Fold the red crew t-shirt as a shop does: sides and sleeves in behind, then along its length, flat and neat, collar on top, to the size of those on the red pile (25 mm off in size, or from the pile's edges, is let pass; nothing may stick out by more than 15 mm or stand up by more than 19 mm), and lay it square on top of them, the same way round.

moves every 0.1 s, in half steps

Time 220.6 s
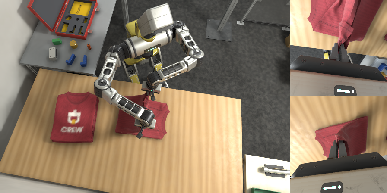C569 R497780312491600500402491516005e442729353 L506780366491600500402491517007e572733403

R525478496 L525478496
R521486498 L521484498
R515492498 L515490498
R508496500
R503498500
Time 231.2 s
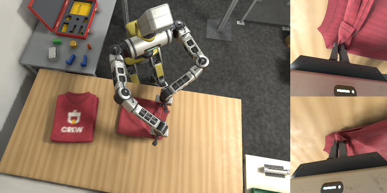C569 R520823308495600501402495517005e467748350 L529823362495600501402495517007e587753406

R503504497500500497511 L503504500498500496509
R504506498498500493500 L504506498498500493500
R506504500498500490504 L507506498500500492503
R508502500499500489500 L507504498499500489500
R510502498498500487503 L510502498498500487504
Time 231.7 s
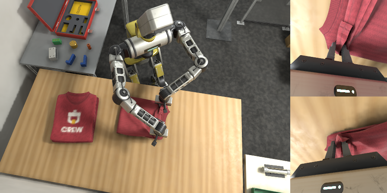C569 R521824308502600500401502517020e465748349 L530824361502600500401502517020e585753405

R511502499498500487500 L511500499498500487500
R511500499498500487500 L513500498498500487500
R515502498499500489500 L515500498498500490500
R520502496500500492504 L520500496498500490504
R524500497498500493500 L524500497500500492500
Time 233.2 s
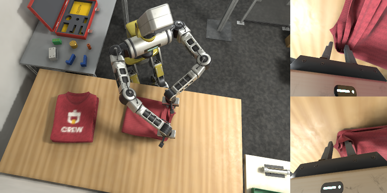C569 R538824305516599498403516517037e475753351 L547824359516599497403516516037e589749407

R515482498500500506503 L514482497500500506500
R513478498500500506500 L511478497500500506500
R508476500500500506500 L508476500502500507505
R506476500500500506500 L506476500502500507500
R503476500502500507505 L501476499500500506503
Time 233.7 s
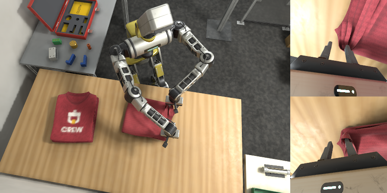C569 R541818305511599498402511517040e482752354 L550818358510599498402510516042e593747410

R500478500500500508500 L499478499502500507500
R499478499500500508503 L500478500502500507500
R499478499500500508500 L500478500500500508500
R499476501502500507500 L499478501500500508504
R499478501500500506500 L499478501
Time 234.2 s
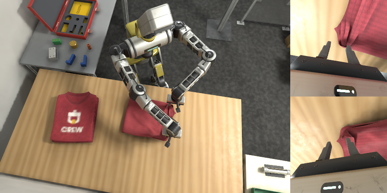C569 R540812305503600499401503517048e488750357 L550812358503600499401503517049e596745411

R499482501500500506503 L497480500502500504500
R497486500 L499486499502500504500
R500490500500500503500 L500492500502500504500
L500496500
L500498500
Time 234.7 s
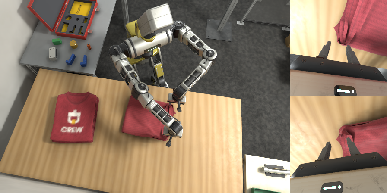C569 R540808305500600500401500517051e491750358 L549808358500600500401500517049e596744412

hold
hold
R494500500500500500497 L493500502
R484500499 L486500503500500500493
R474500498501500501495 L476500505
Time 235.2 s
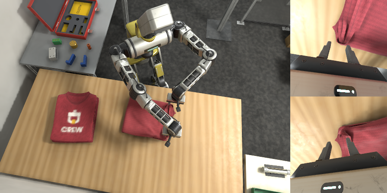C569 R538808305500600500401500517042e488748357 L547808359500600500401500517042e596744412

R470500500501500501487 L471502506499500501487
R465502500 L466502507
R459502501500500500492 L461504508501500501492
R460504502 L461504508501500501500
R463506505500500503495 L464506507500500503495
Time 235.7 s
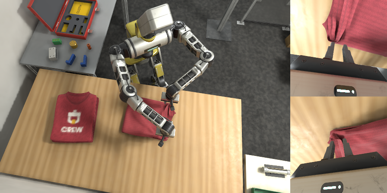C569 R528809305499600500401499517021e475744352 L538809361499600500401499516021e592745409

R463508505 L464508507
R463512505502500504495 L463512505500500503495
R463522505502500504500e473496494 L463522505500500503500
R468528506502500504500e477498495 L469528504502500504500
R478530504500500503500 L478532504502500504500
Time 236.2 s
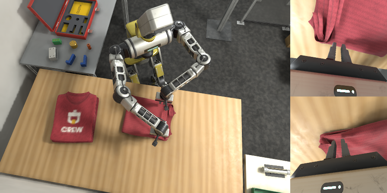C569 R519814307496600501401496517017e466743350 L528814362496600501401496517017e587748406

R490534502 L489534501
R497536500 L497536500499500501500
R499538499501500501497 L500536500499500501497
R500536500 L501536501
R500534500 L500534500
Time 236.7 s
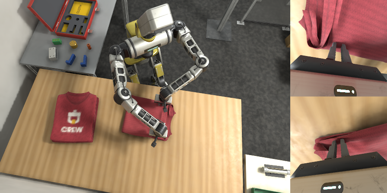C569 R518824307495600501402495517014e467748349 L528824363495600501402495516017e586753405

R500524500 L500526500
R500518500 L500518500
R500512500
hold
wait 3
R503508500500500500509 L504510498500500500508
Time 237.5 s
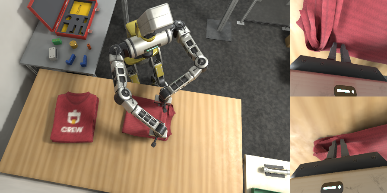C569 R518826307495600501401495517014e467750349 L528826363495600500401495516014e586755405

R508508500500500500517 L507510498500500500516
R511510499 L513510498
R511510499501500501509 L515510498503500500509
R511510499 L515510498
R511510499501500501509 L515512498501500499510
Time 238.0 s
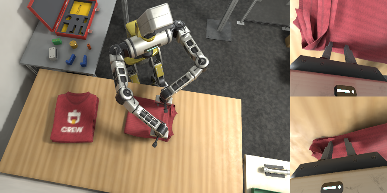C569 R520826307495600500402495517037e470751350 L529826362495600501402495517037e587755406

R511510499 L514512499
R511512499500500500509 L514512499500500500509
R511512499 L515512498
R511512499501498501509 L517512499503498500509
R513512501 L517512499503498500500
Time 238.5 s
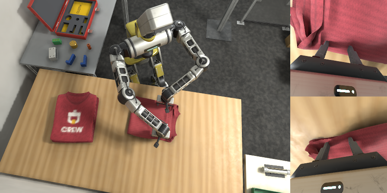C569 R523826306495600500401495517061e473752351 L531826362495600500401495516061e588754406

R513512501501500501510 L515512498501500501510
R511512499 L515512498
R511512499501500501509 L515514498501500501509
R511512499 L515514498
R510514501501500501509 L517514499503500500509
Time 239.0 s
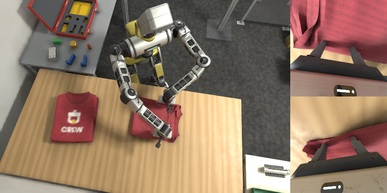C569 R525826306495600500402495517077e476753351 L534826361495600500402495517077e590754407

R510514501 L517514499
R513514501501500501509 L514514499501500501509
R513514501 L514514499
R510514501 L514516499
L511516499
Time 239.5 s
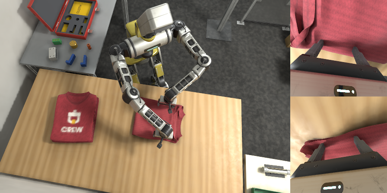C569 R528826305496600500402496517093e479754352 L536826361496600500402496517092e591754408

hold
hold
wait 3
L507514501501498501500
R503512503500498500500 L507512501501498499500
R501510501500498497500 L504510501501500499500
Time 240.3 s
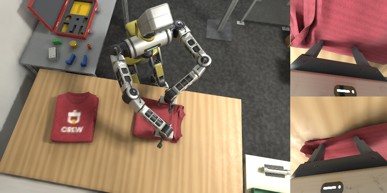C569 R528826305497600500401497516093e478754352 L537826361497600500401497516093e591754408

R499508501500500497500 L501508501501500496500
R494506503500500497500 L497508500501500496500
R489506503500500497500 L492508503501500496500
R480506504501500499500 L483506504
R472506504 L473506506
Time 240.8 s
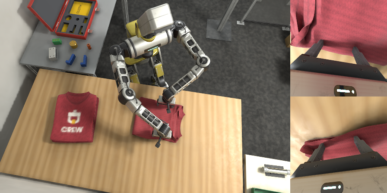C569 R526826306500600499401500516093e473752350 L535826361500600500401500516093e589753406

R463506505 L465506506
R459508506 L461506508
R454508506 L455506508
R451506507 L452506508
R448506507 L449506508
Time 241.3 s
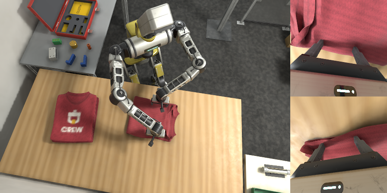C569 R515826308500600499401501516093e461748349 L524826363500600500401500516093e582754403

R448506507 L451506509
R451506507 L451506509
R452508508 L452506508
R454508506 L455506508e468498490
R455506505 L458506508
